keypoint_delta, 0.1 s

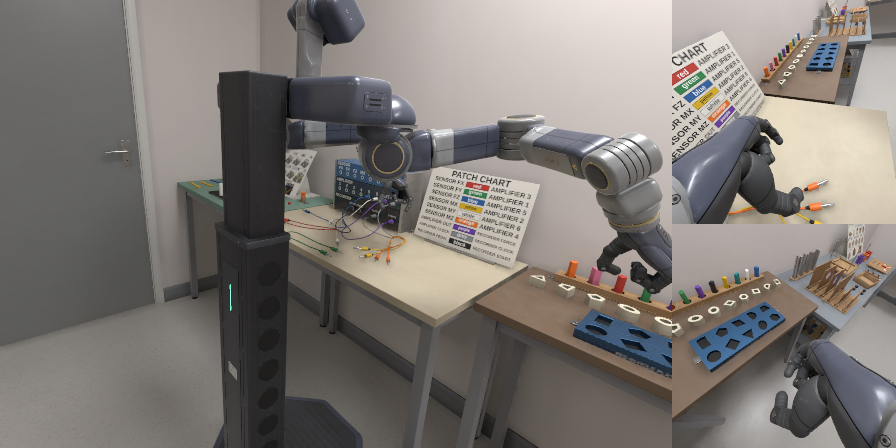R 509 248 553, 2 90 44, 90 18 -40, 10, tips 17 29 106, 18 65 108, 6 43 74, -10 40 66, -21 39 59. L 221 310 1186, -6 91 -40, -99 0 13, 45, tips 15 -6 120, 15 -88 121, 7 -44 75, -10 -40 66, -21 -39 60. Base. Camera 496, 2 30 95, 100 -6 0

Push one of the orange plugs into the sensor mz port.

R500500500504501498496499501t500500500i500500500m500500500r500500499l499500500 L499537499505499500496499501t499499500i500500500m500500499r500500499l500500500 B500500500
